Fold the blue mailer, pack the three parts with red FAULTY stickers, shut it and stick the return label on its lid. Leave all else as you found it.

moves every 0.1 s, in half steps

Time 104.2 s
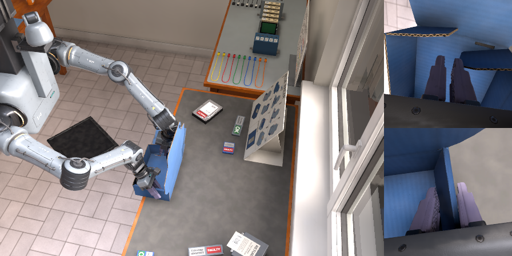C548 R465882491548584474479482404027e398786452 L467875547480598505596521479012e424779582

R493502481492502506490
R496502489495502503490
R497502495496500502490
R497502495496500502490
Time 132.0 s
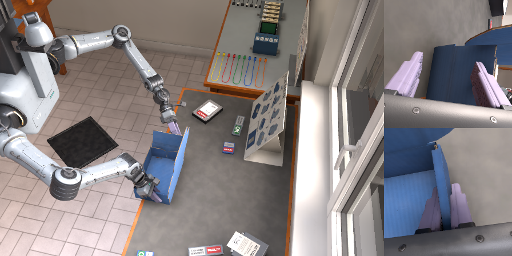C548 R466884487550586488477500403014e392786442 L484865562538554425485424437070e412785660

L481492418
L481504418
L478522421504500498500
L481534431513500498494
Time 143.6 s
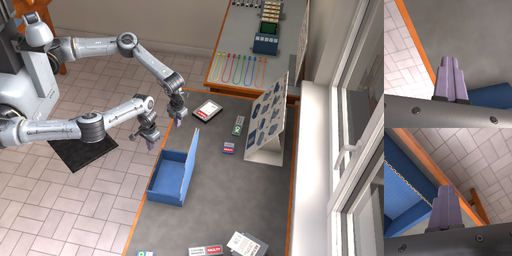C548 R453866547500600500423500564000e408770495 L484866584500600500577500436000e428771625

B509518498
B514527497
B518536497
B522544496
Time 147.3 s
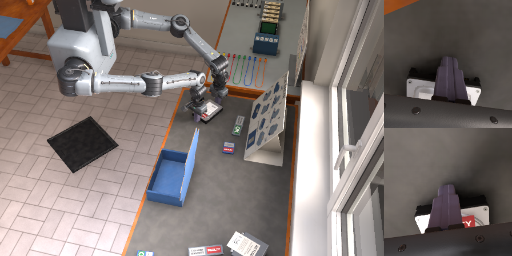C548 R510889614499600499427500568000e457787574 L539889647500600501574500432000e486785685

R505500510
hold
hold
R505464510 L492462485
R505426510 L492426485
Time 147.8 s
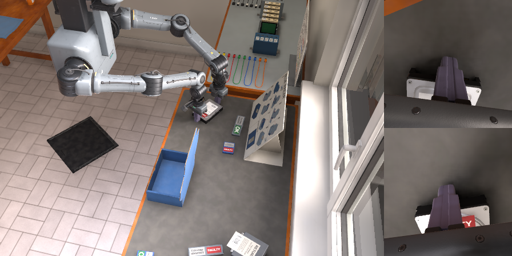C548 R509887614499600499427500568000e458786573 L539887647501600501574501432000e486784686

R510408506e509436471 L495410485
R507414501503498497500e510436469 L489416480497500503500
R495426485501494498500 L475430468497496503500
R485440469503492500500 L462444452497494503500e501458498
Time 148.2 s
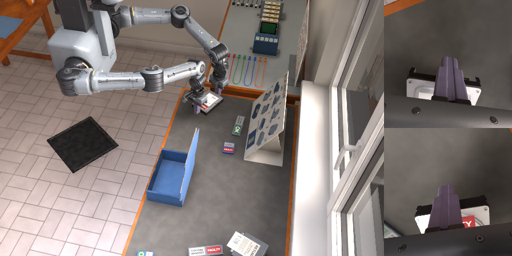C548 R508870611500600498426501567000e460773564 L537869645501600502575500434000e487774690

R478454446503488500500 L451458434497490503500e503458487
R469468429503484500500 L439470418496486502500e501466480
R462480412503480497500 L426484405496484502500e502476467
R456490404503478497500 L417494397497482503500e502496454
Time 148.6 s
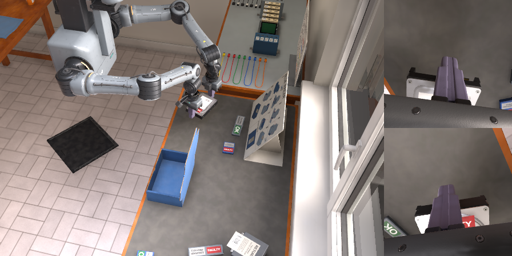C548 R501863595500600499419500558000e458766543 L526863631501600501582500443000e487767686

R455494398503478500500 L414496392497480503500e500494439
R455496398503478500500 L414498392497480503500e498488432
R456492401504478498500 L415496390499480502500e496496425
R454494400503478500500 L415496390497480500500e491494421
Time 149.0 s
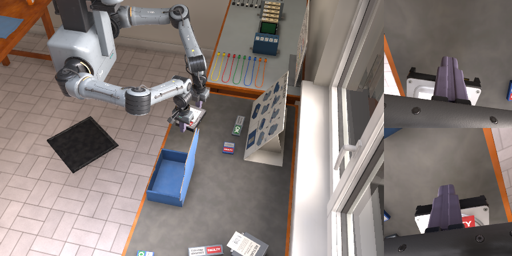C548 R490863570499600499410500544000e448762519 L509863610501600502590500456000e487766673

R454494400501478498500 L414496389496478502500e487496417
R454494403501478498500 L412496390497478503500e482504413
R454494403504476498500 L414496389496480502500e473496406
R458496411504478498500 L420498394497482500500e471496411
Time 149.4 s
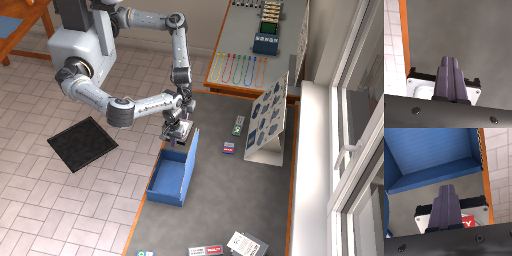C548 R479863547500600499404500529000e434760501 L492863589500600501596500472000e483765655

R475496449503486500500 L447496430497488500500e477498441
R494496492 L479496469e491498479
Le498500496
hold
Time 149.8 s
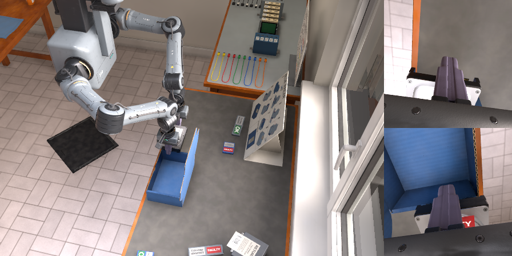C548 R475863539499600499403499523000e428759495 L486863582501600502597500478000e480765648

R503494508 L493496484
hold
B500498500
B500496500
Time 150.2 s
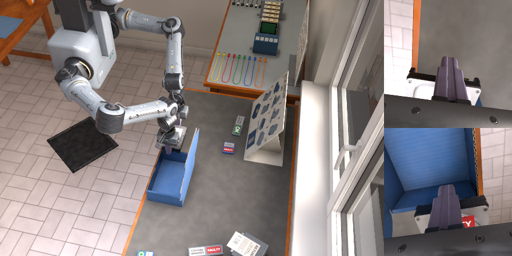C548 R475863538499600499403499523000e428759495 L485863581501600502597500478000e480765647

B500495500
B500494500
B500493500
B500491500
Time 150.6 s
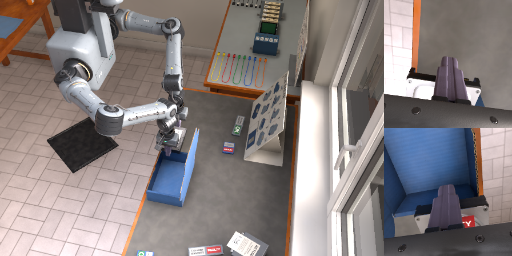C548 R474863536499600499403499523000e427759493 L485863578501600502597500478000e480765645

B500490500
B500490500
B500490500
B500491500
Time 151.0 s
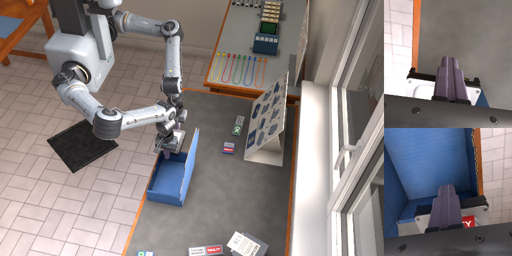C548 R473863531499600499403499523000e426759488 L484863574501600502597500478000e479765640

B500491500
B500491500
B500491501
B500493500
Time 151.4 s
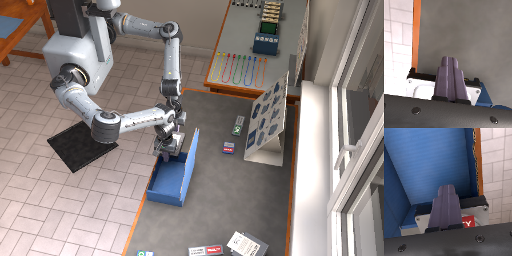C548 R472863527499600499403499523000e425759484 L483863570501600501597500478000e478765637

B500494500
B500496500
B500497500
hold
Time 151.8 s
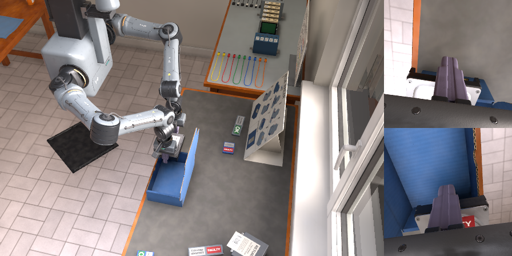C548 R472863526499600499403499523000e425759482 L482863568501600502597500478000e477765635

hold
B500498500
B500496500
B500495500
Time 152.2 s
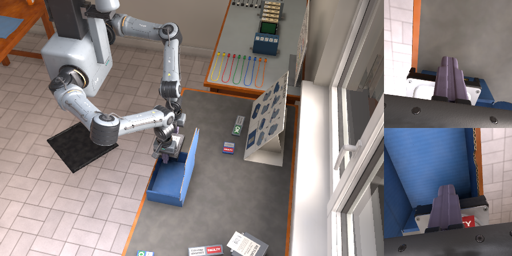C548 R472863525499600499403499523000e425759482 L482863568501600502597500478000e477765634

B500494500
B500492500
B500491500
B500490500
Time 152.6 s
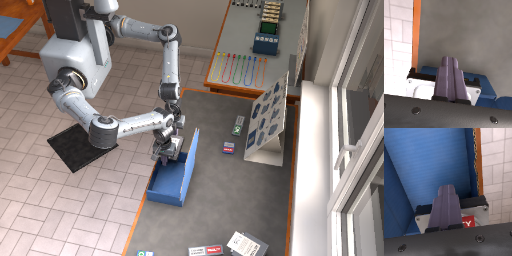C548 R471863522499600499403499523000e424759478 L482863564501600502597500478000e476765631

B500490500
B500490501
B500490501
B499491500
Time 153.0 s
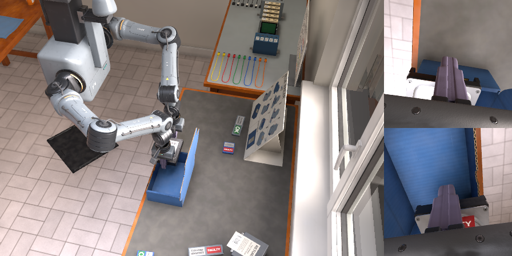C548 R470863517499600499403499523000e423759474 L481863560501600502597500478000e475765626

B499491500
B500492500
B500493500
B500494500
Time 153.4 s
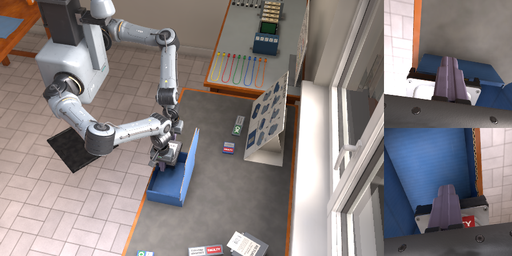C548 R469863514499600499403499523000e422759471 L480863556501600501597500478000e474765623

B500496500
B500497500
hold
hold
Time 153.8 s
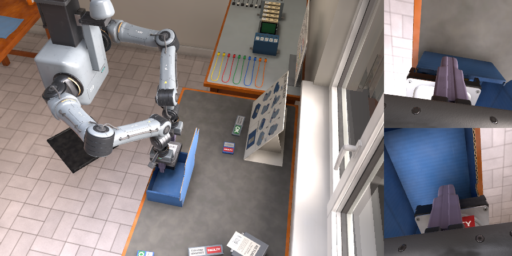C548 R469863512499600499403499523000e422759469 L479863555501600502597500478000e474765622

B500498500
B500496500
B500495500
B500493500
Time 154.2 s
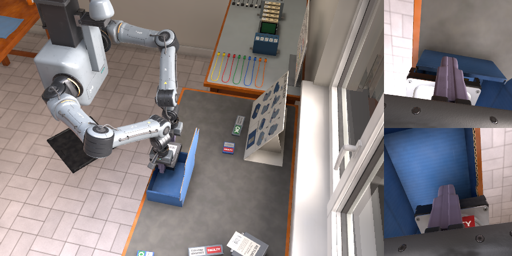C548 R469863511499600499403499523000e421759468 L479863554501600501597500478000e474765620

B500492500
B500491500
B500491500
B500490500
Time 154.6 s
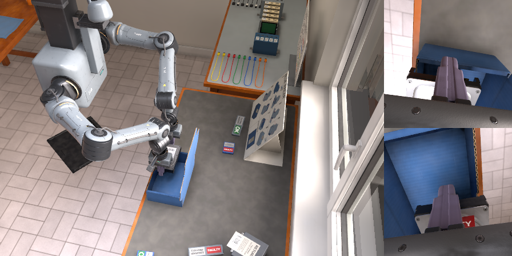C548 R468863507499600499403499523000e421759464 L478863550501600501597500478000e473765617

B500490500
B500490500
B500491500
B500491500
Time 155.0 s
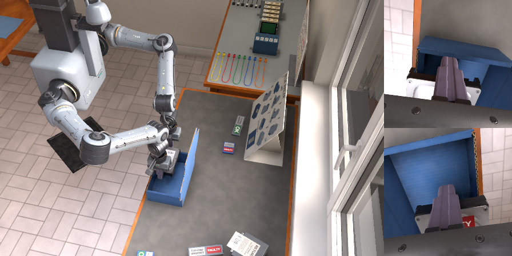C548 R467863503499600499403499523000e420759460 L477863546501600501597500478000e472765612

B500492500
B500493500
B500495500
B500496500
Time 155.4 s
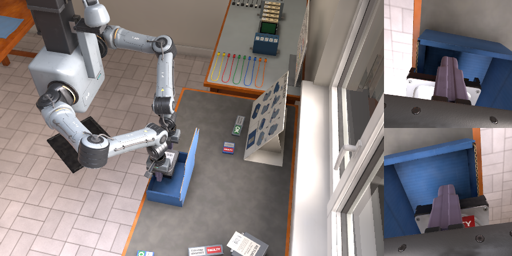C548 R466863500499600499403499523000e419759457 L476863543501600501597500478000e471765609

hold
B500499500
B500498500
B500495500
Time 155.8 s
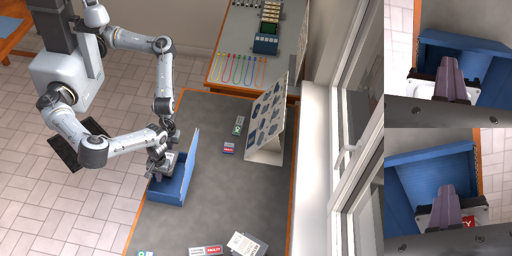C548 R466863500499600499403499523000e419759456 L476863542501600502597500478000e471765608

B500493500
B500492500
B500493500
B500496500
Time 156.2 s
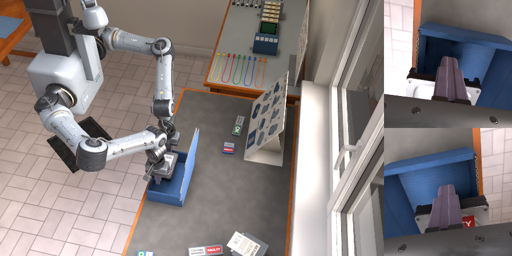C548 R465863496499600499403499523000e418759453 L476863539501600501597500478000e470765605

hold
hold
hold
hold
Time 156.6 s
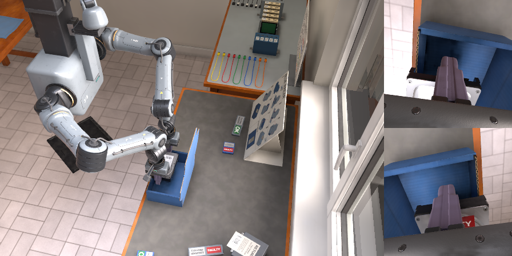C548 R465863496499600499403499523000e418759453 L476863539501600502597500478000e470765605

hold
hold
hold
R533500505 L525500480
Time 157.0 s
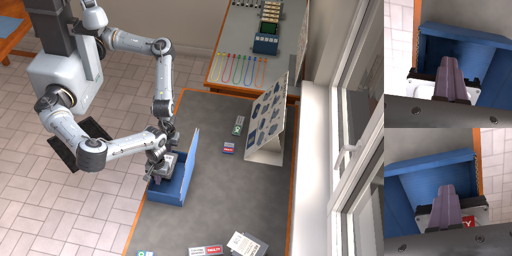C548 R466863496499600499403499523000e418759453 L476863539500600502597500478000e470765605

R559506498 L552506473
R561516500 L552516473
R546530502 L537530479
R522550508 L514550483
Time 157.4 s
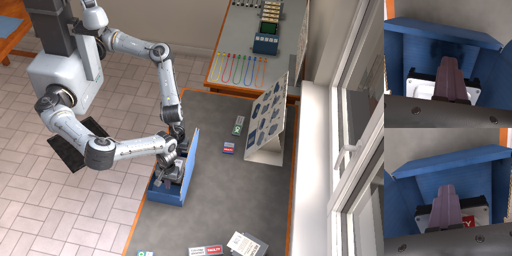C548 R476869493499600499403499523000e424762457 L487869536500600501598500478000e469769601

R509560511 L502562486
R505562512e517530514 L495562488
R505556512 L495558488
R507542514 L498544487
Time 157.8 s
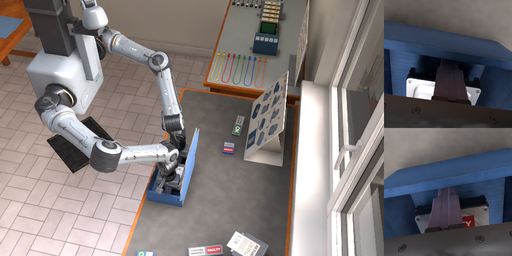C548 R476883493499600499403499523000e427770460 L487883536500600502597500478000e467778598

R505530512 L496532486
R505524512 L496522486
R505518512 L496518489
R503508508 L498510493
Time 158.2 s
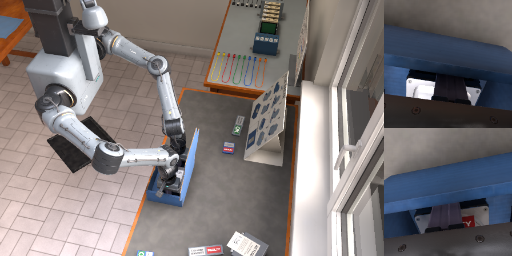C548 R476888493499600499403499523000e428774461 L487888536501600501597500478000e465783596

R503500503 L497502497
R501498498 L500500503
R499498492 L501500508
hold
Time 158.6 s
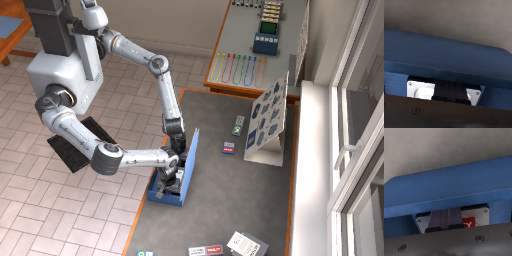C548 R476888492500600500403500523000e427774460 L487889537500600500597500477000e466783598

L502498504
hold
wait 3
R498500499
hold
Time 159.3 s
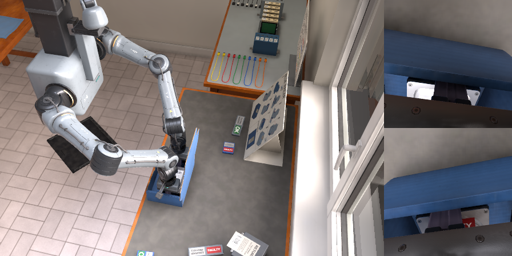C548 R476888492500600500403500523000e427774460 L487888537500600500597500477000e467783598

hold
hold
R497488500 L493450502e512464513
R497476500 L486402504500500500540e522428524
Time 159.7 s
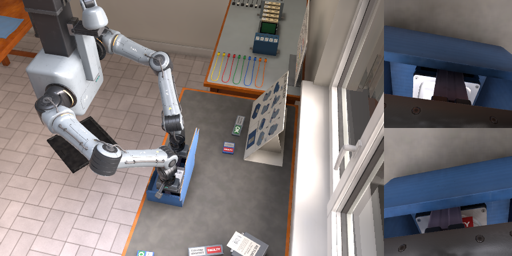C548 R476886492500600500403500523000e426773459 L486881537500600500597500477000e468780600

R497472500 L491392513501504498540
R497474500 L494408529504510498540
R494474500 L504438556508520494540
R496474502 L516470585510532488540
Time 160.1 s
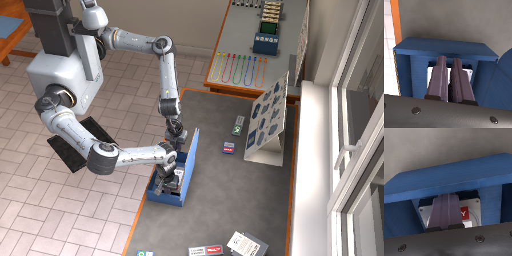C548 R475880492500600500403500523000e425770458 L486864546505600504594496466016e471765608

R496472502 L525490606513540485540e516456567
R496474505 L530500615516544485540e512458566
R496474502 L531504617516546485540e509464569
R496472499 L530504615514546483540e507468572
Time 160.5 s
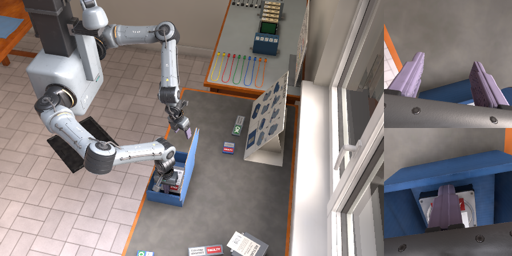C548 R474874492500600500403500523000e423767456 L492864571520598510576491436073e475756623

R497472500 L530504615514546483528e506480579
R496474502 L531504614516546482500e505498589
R496474502 L531502614516544482500e502514605
R496474502 L530502613514544483500e495524620
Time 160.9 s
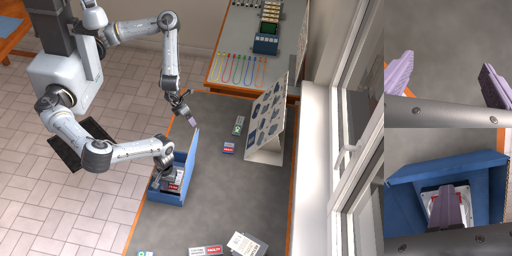C548 R473868492500600500403500523000e421763455 L499865597536592511548491413094e475755644

R496474502 L530504613514546483500e483530633
R496474502 L530504613516546482500e467546649
R497478500 L528504611516546482500e447556660
R497484500 L526502604514542483500e426548653
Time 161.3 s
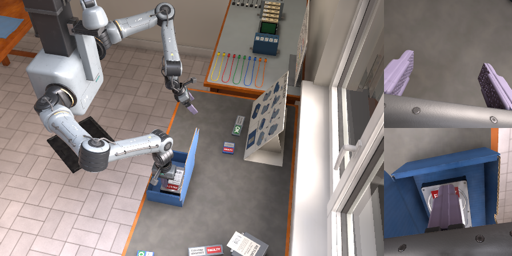C548 R473863493500600500403500523000e420760454 L505866621551586506515498401094e468764676

L516500567509526489500
hold
L504500495
R503498497
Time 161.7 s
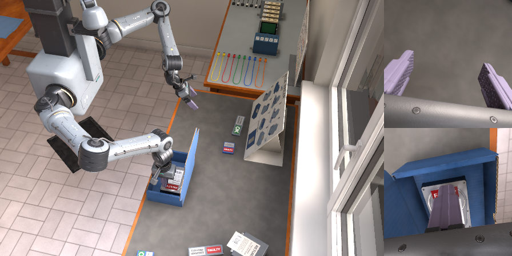C548 R473863492500600500403500523000e419760454 L507866626554584504507500400094e461767688

hold
hold
hold
R500500500
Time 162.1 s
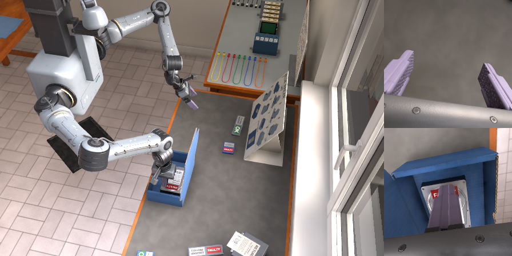C548 R473863493500600500403500523000e420760454 L507866627554584504507500400094e461767688

hold
hold
hold
hold
B500499495
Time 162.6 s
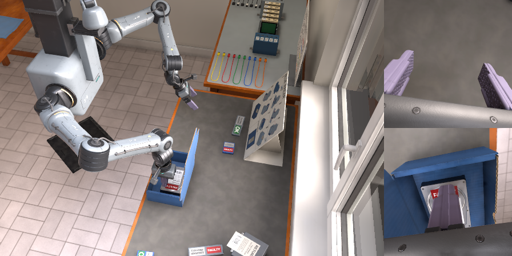C548 R472863493500600500403500523000e420760454 L507866627554584504507500400094e461767688

B500496482
L498500499 B501493464
B501490449
B501488441
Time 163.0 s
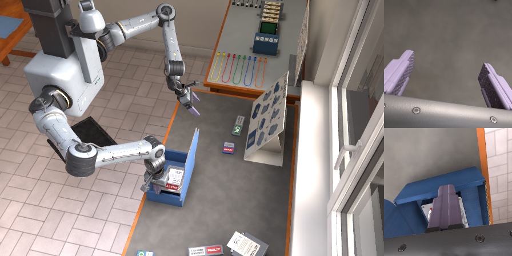C548 R463863481500600500405500532000e407760447 L510865611554584499498500400094e471767676

R500500500 B501488441
B500490448
B500493462
B500496479
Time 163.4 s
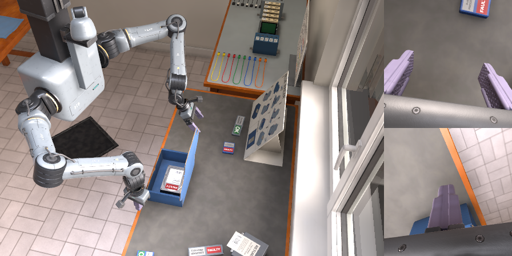C548 R445863462500600500412500547000e384760438 L512866583553584490482500402094e484767654

hold
hold
hold
hold
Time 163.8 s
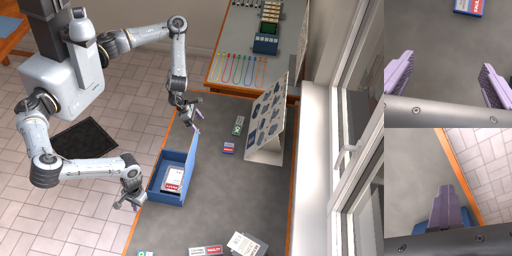C548 R444863462500600500412500548000e383760438 L512865582553584490481500402094e484767653

hold
hold
hold
L536506483
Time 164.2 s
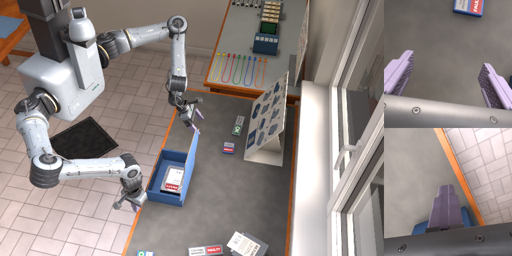C548 R444863462500600500412500548000e383760438 L512866582553584490481500402094e484767653

L570514465
L582514457
L579514457e515508452
L578514459e513506448
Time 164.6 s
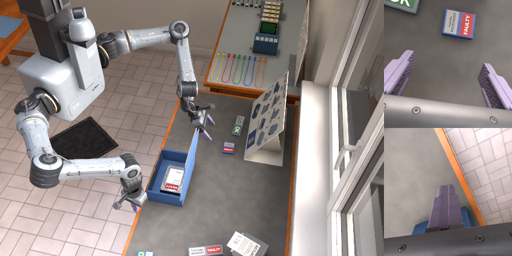C548 R444863462500600500412500548000e383760438 L529869573553584490481500402094e487769644

L574514460e509510450
L545508475e506506468
L515502492
hold
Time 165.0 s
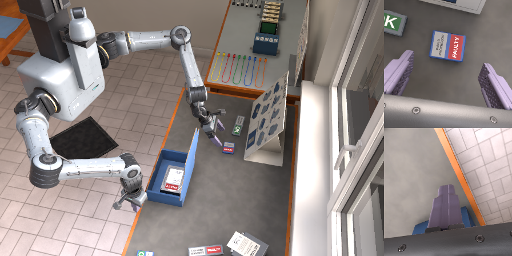C548 R444863461500600500412500548000e383760438 L539870568553584490481500402094e489770636

hold
hold
hold
L517528496
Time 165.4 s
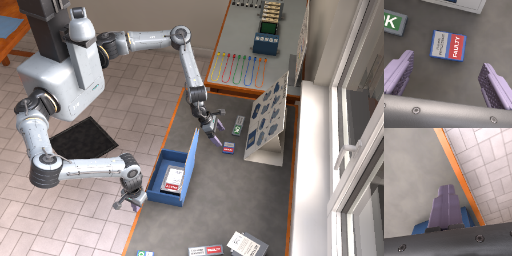C548 R444863462500600500412500548000e383760438 L539871568553584490481500402094e489770636

L533554492
L538562490
L535556490
L528546495
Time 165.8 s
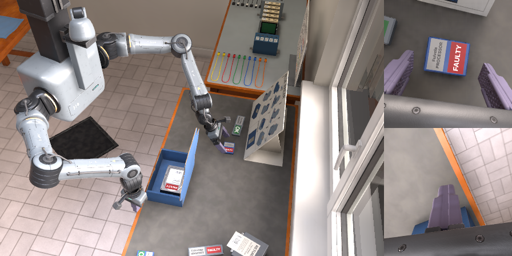C548 R444863462500600500412500548000e383760438 L547883566553584490481500402094e489778629

L521534497
L510516498
L503504500
hold
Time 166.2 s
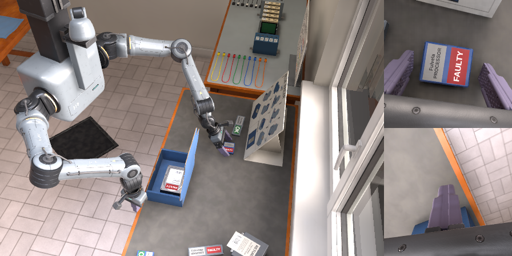C548 R444863462500600500412500548000e383760438 L549887565553584490481500402094e489781627

L502500501500498500460
L500500500500498500460
L500500500500500500460
L500500500
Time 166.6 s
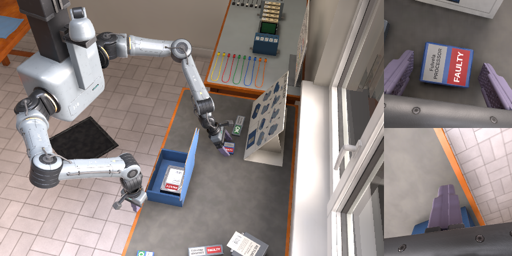C548 R444863462500600500412500548000e383760438 L549887565553584490482500402094e489781627

hold
L500500500500500500460
L500500500500500500460
L500500500500500500490
L500500500500500500490
L500500500500500500490
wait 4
